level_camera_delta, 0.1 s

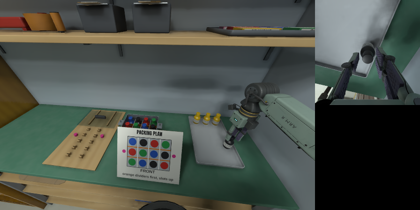R 366 442 339, 0 100 0, 98 0 22, 38. Base. Camera 527, 0 60 80, 100 0 0

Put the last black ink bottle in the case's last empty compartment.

R500500500500500500480 B500500500
